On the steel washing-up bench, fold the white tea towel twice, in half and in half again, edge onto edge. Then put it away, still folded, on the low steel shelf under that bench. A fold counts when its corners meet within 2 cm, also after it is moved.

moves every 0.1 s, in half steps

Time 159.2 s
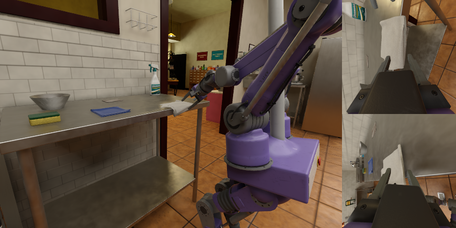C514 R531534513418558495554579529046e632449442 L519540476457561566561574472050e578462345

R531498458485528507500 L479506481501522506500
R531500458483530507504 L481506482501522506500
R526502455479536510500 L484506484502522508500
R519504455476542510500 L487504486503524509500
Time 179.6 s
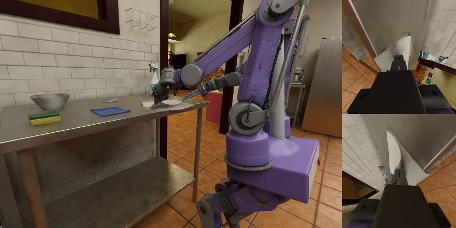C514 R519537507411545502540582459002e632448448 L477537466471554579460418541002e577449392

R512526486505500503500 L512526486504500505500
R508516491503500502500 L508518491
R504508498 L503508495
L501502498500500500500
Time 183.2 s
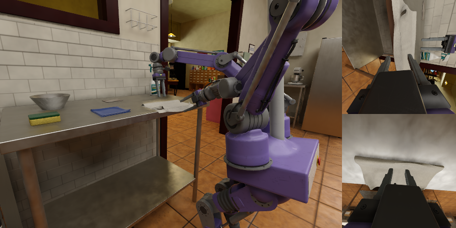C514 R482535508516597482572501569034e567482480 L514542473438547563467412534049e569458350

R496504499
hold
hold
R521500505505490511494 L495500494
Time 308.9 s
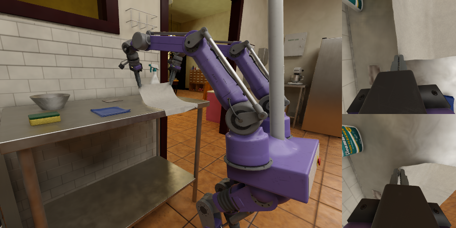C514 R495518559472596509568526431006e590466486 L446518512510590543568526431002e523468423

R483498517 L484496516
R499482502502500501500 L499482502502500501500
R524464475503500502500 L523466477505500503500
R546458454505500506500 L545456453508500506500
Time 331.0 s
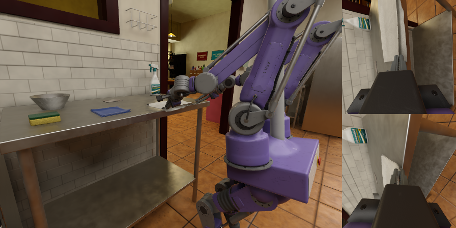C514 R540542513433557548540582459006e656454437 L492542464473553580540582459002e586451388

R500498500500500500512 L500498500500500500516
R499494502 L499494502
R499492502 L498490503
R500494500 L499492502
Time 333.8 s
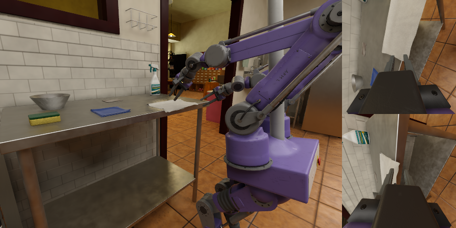C514 R548542504435554553538584461029e673462436 L499528463462572558576560476025e600461361

R500508500503502502500 L501482547491458474500
R498508499503502502500 L502486557489456473500
R498508499503504499500 L501486572489454470500
R500508500503504499503 L503486583488452468500
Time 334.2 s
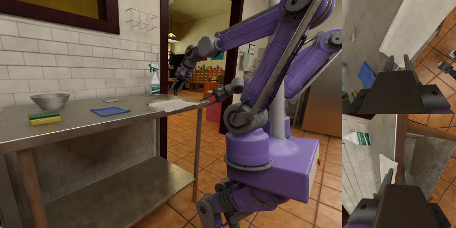C514 R548544504435552556536585463033e671460440 L500524476462584539591542499028e578453365

R500510500503504502500 L506488589488452468500
R498508499503502502500 L509492592489454470500
R498508499503502499500 L513494594491456472500
R498508499503502499504 L515496593491458472500
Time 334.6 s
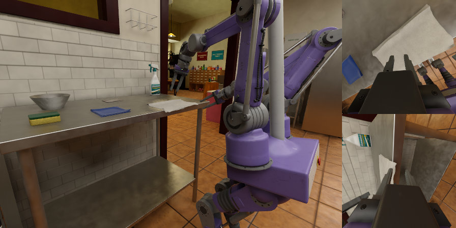C514 R547546504436550559535587464036e667458444 L502522496472594520593522530028e560448389

R498508499503502499500 L517504587491462474500
R498508499502502501500 L518510583492466477500
R498508499502502501500 L519516579493470478500
R497506501503502499503 L520522577493472478500
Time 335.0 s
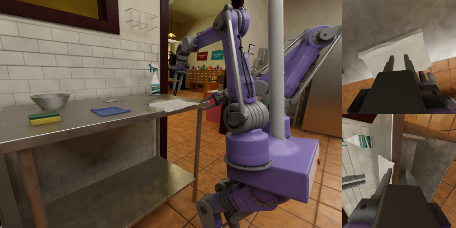C514 R547548504437549561534587465040e662455447 L506524515486599507585509553028e551453413

R497506501503502499500 L521530575494474481500
R499506502502502501500 L522534574494476484500
R499504502502502501500 L522532564496480488500
R499504502 L519528550497486491500
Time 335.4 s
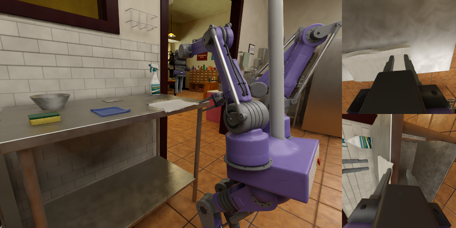C514 R547549504438547563533588466043e657453450 L510531531497600501574502567028e546462432

R498502499 L510520531499492494500
L506510516499496497500
L504502505501498498500
R500500500 L502500501
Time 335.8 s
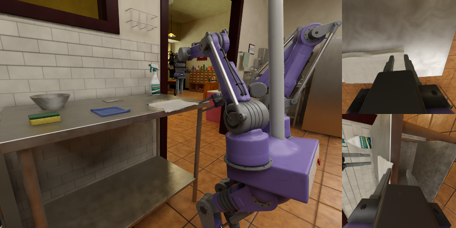C514 R546549504438547563533588466043e656453451 L512533535500600500571500570028e545466437

hold
hold
R490490493500500500495
R480478486500500500489
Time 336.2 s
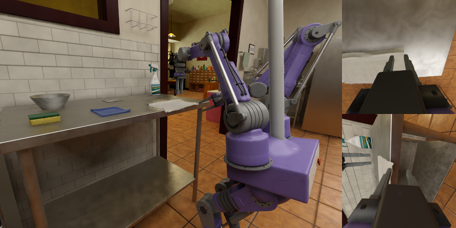C514 R546548504438547563533588466039e657453451 L512533535500600500571500570028e545465436

R474478489
R471484497
R465490508
R468494514500500500486
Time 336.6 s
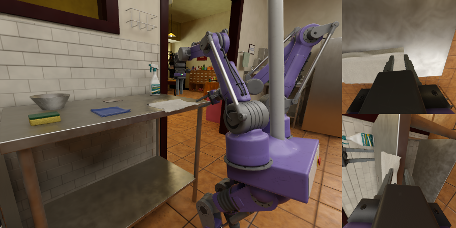C514 R539545503438547563533588466032e655452454 L512533535500600500571500570028e545465436

R478496514
R489498509500500500490 L500500500
R494498508
R494498508502500501493
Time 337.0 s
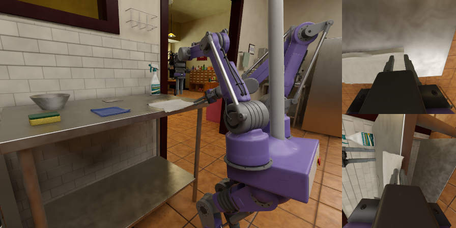C514 R536544505438547563533588466007e650451454 L512533535500600500571500570028e545465436

R494498505
R496498502500500500500
R499498502
R500498500
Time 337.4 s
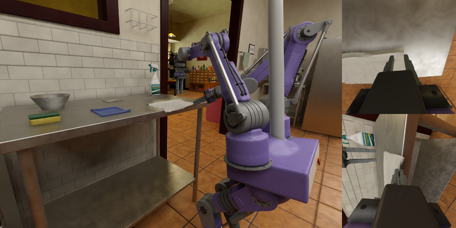C514 R535544506438547563533588467002e649451454 L512533535500600500571500570028e545465436

R500496500
hold
R500498500
hold
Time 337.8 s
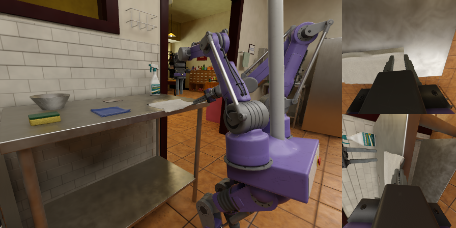C514 R535543506438547563533588467002e650451454 L512533535500600500571500570028e545465436

hold
R499494502
R498486503
R497488505
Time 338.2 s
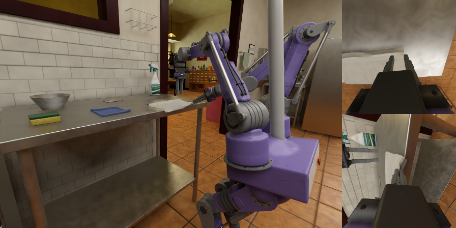C514 R535541507438547563533588466002e652451453 L512533535500600500571500570028e545465436

R493494507
R490496510
R490498510
hold
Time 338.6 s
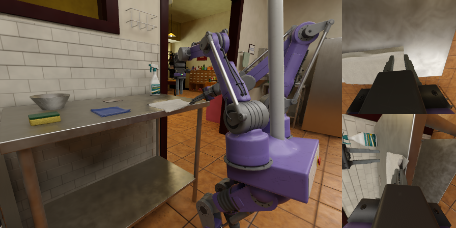C514 R533540509438547563533588466002e650451453 L512533535500600500571500570028e545465436

hold
hold
hold
R506504495 L492484477502506504500
R512508489 L481470453503514509500
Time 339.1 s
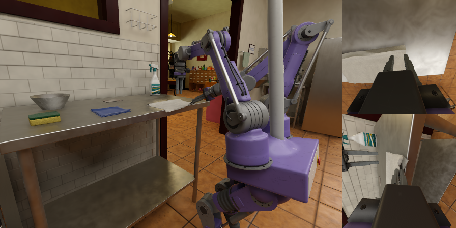C514 R534541508438547563533588467002e650451453 L511531532498600501574501568028e545464434

R516510484 L477464438504518512500
R516510487498500499500 L477466435504522515500
R514506490 L477470435507526517500
R512504489498500496500 L479472432508528520500
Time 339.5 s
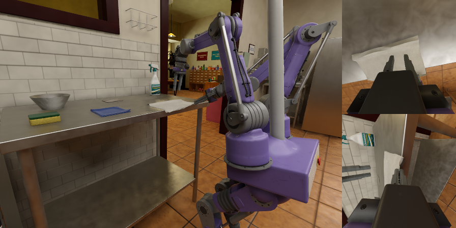C514 R537543505438548562534588466002e653452453 L506524518487599507584507554028e549455418

R511504488 L481476429507530522500
R508502491498500499500 L483482430508534523500
R505500496498500499500 L484490428510536524500
R501498498497500498500 L485494424509540526500
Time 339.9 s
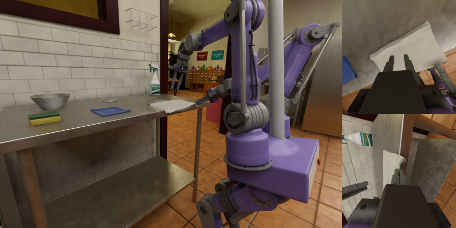C514 R538543504439550562535587465002e657453453 L502521502473594520593520531028e557449397

R498494499 L485500419509544528500
R497490501498502499500 L487504418512546532500
R494484501498500496500 L490508420513548534500
R494480501498500496500 L493510422513548534500
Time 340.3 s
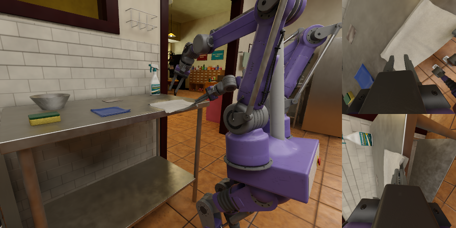C514 R537540504440552561537585463002e659454452 L499522484462584540591541500028e570450372

R494478501497500498500 L499512431512548532500
R493478503497500498500 L504514442510548531503
R492476504498500496500 L509516452510544531500
R491476503498500496500 L513518463511542530500
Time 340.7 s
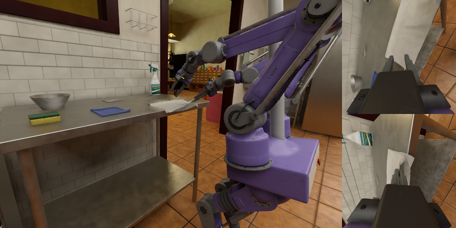C514 R536535504442555559539583461002e663455451 L501525472461570560575562476031e590458359

R483472503495500497500 L520522475509542528500
R472462509492500494500 L529536486510546531500
R463458511491500492500 L535546495511544530500
R463462511491500492500 L530542502508536523500
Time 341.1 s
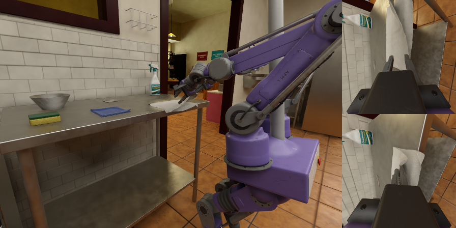C514 R530527506445561556543579456002e661454451 L507533469469557576550578462031e603462361

R472472509495500494500 L525532505506526516500
R484484506498500496500 L517518504503516509500
R492492502498500499500 L509508501501508506500
L504504501
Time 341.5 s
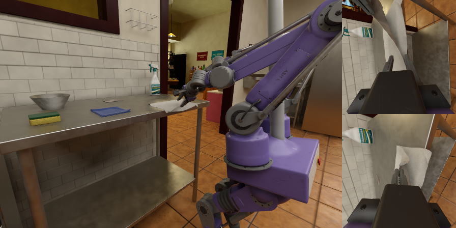C514 R526524507446564555545577454002e657453452 L510537470473553580540582459031e603461364

hold
hold
R496494502 L508506520
R493490503 L514510539500500500497
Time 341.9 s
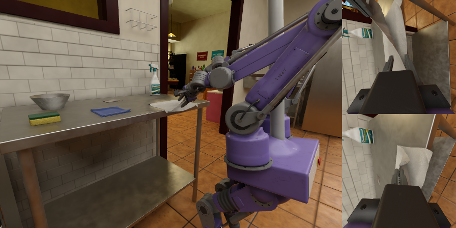C514 R526523507446564555545577454002e657453452 L511538473473553580540582459031e600460363

R492492502 L507510546
R493494503 L496508544
R496496502 L484504537
L475500529
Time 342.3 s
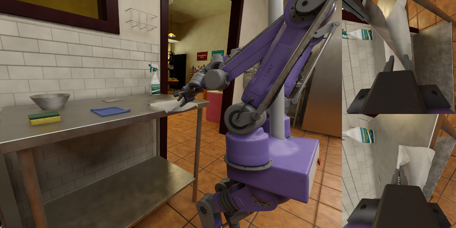C514 R525522507446564555545577454002e656453452 L509539481473553581540582459028e587454366

L470500518
R501502498 L468502507500500500497
R503504499 L467500492
R506506499 L467500477
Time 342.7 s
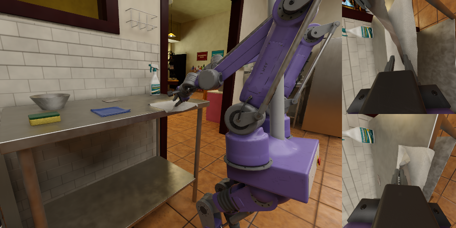C514 R525522507446564555545577454002e656453452 L502539482474553581540582459025e583451374

R506506499 L469500471
R504506498 L469500471
R504508498 L469500471
R507508497 L470502469500500500497
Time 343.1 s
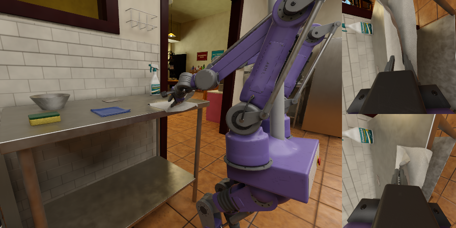C514 R526524507446564555545577454002e657453452 L496539475474553581540582459025e585451380

R507508497 L473502469
R507508497 L474500470
R506508499 L475500473
R506508499 L478500475
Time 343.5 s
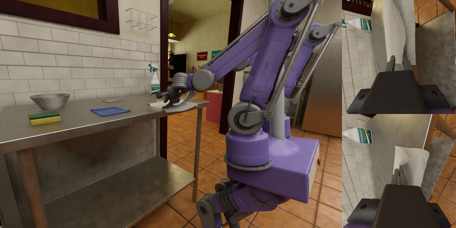C514 R527526507446564555545577454002e657453452 L490539469474553581540582459022e585451386

R504506498 L487502484
L493502493
L497500498
hold
hold
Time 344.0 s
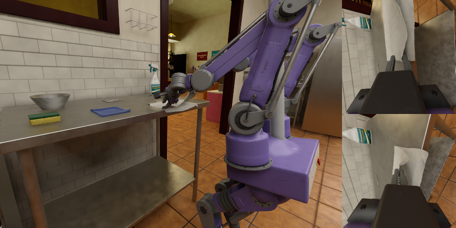C514 R528526506446564555545577454002e658453452 L489540467474553581540582459022e584450388

hold
L502504497500500500488
R500502500 L505510493500500500478
L506510495
R500500500 L505506496
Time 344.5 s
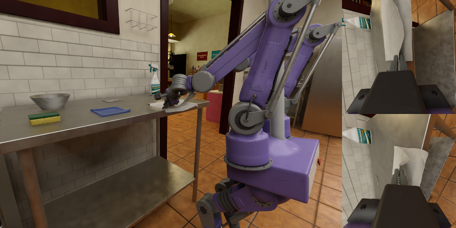C514 R528526506446564555545577454002e658453452 L490541466473553581540582459002e584450388

hold
L500498500
L500496500
L500496500
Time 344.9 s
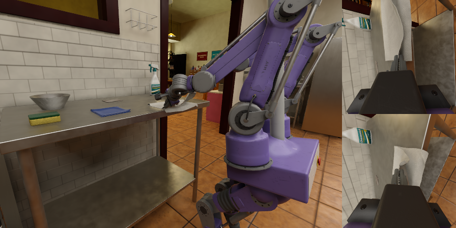C514 R528526506446564555545577454002e658453452 L490541466474553581540582459002e585450388

hold
hold
hold
R499498512497500498500 L486484513495500494500
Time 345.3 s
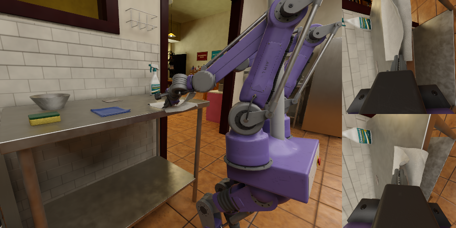C514 R528526506446564555545577454002e658453452 L489540466474553580540582459002e585450388

R500496522496500495500 L475468526487500486500
R493496527495500494500 L467460533486500485500
R485492529493500493500 L463456535487498486500
R473482535490500490500 L459452538486498488500
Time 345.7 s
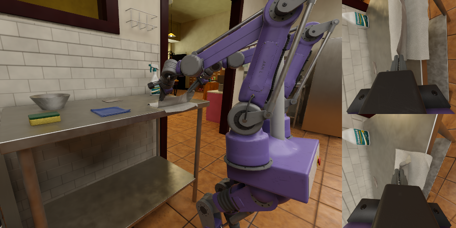C514 R526524513450569551549572450002e653452450 L482531473480564574549572451002e581450387

R464472541489500488500 L458448539485500487500
R459464545486500485500 L454448541486500485500
R457460548484500484500 L454450541486500485500
R458464546486500485500 L457456541487500486500
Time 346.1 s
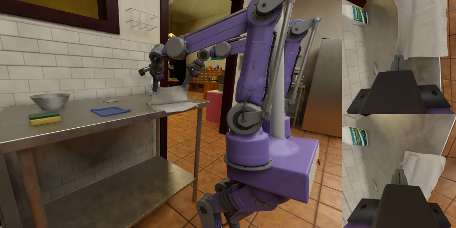C514 R516517523458580543556560443002e638449453 L472520482487574566556560443002e570448392

R459470545486500488500 L460464540487500486500
R460474543486500488500 L460470540487500486500
R460476543487500486500 L458472539487500486500
R462478541487500486500 L462478537487500486500
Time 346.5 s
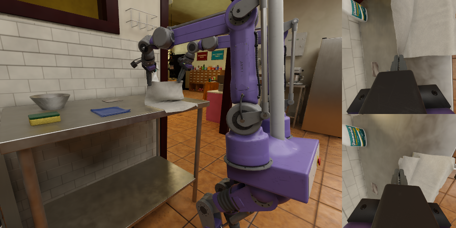C514 R508511532466588534562548438002e622449460 L463513491496581558562548438002e556449399

R466482535488500489500 L469484530488500489500
R492488509495500497500 L493488507495500497500
R519496479505500503500 L518496481505500503500
R536512462510500510500 L534510465510500510500
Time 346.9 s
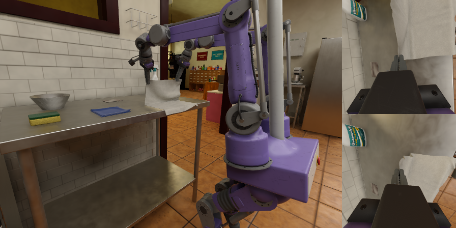C514 R507509532467588533562547437002e617450462 L463512491497582557562547437002e552450402

R538530463512500511500 L535524463511500512500
R536542466512500511500 L531534470511500512500
R533544467511500512500 L529538472512500511500
R534544465513500514500 L529540469512500511500
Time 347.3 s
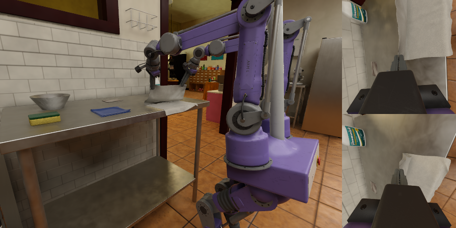C514 R515518525459581541557558442002e632448455 L470519484489576565557558442002e564448395

R535544463513500514500 L529540469513500514500
R534544465513500514500 L531540470513500514500
R533544467514500512500 L531540470514500515500
R534544465515500513500 L529542469514500515500
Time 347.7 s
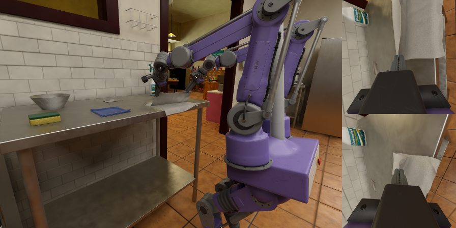C514 R523528517451572550551569449002e644450451 L477528477481567572550570449002e574449390

R533542467514500515500 L529542469514500515500
R531538470513500514500 L527538472513500514500
R527534472511500512500 L524534475512500511500
R523530477510500510500 L521528480510500510500
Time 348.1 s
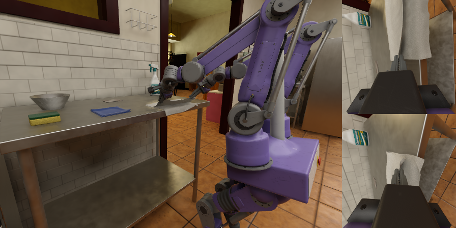C514 R529536510444561556543579456002e652451450 L483536472475557578544579456002e579449389

R520526478507500507500 L518524481507500507500
R519522479505500503500 L518522481504500505500
R517520483503500502500 L517520483502500504500
R516516484 L517514483502500501500
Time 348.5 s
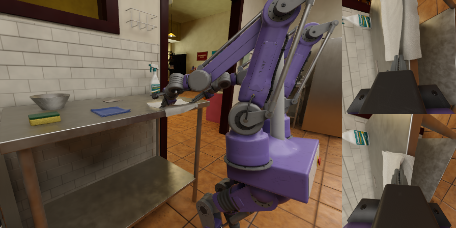C514 R533541506443558558540582459002e654452452 L487541467473554580540582459002e581450389

R514512487 L516510484
R507508493
L504502498
R500500500
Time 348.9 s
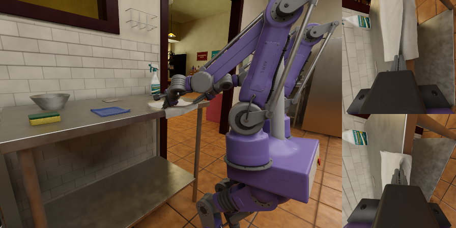C514 R535542505443558558541582459002e655452452 L488542466473554580541582459002e582450389

L500500500
R500500500502500501500
R500500500
hold
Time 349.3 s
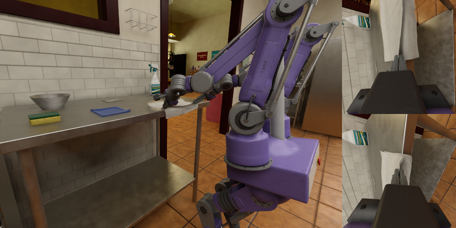C514 R535542505442557558540582459002e655452452 L488542466473554580541582459002e582450389

hold
hold
hold
R492478509495500497500 L493482507497500498500
R482458519491500492500 L485464514493500493500
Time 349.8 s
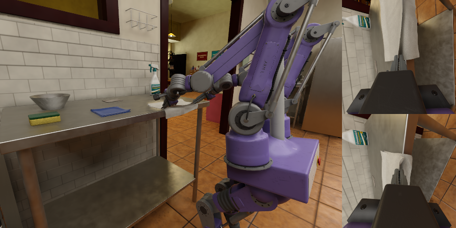C514 R535542505443558558541582459002e656453452 L488541466474554580541581459002e583450388

R476450525490500490500 L482456519490500490500
R472450527490500490500 L477454523490500490500
R468450532491500489500 L475456526489500488500
R466452535489500488500 L471456528489500488500
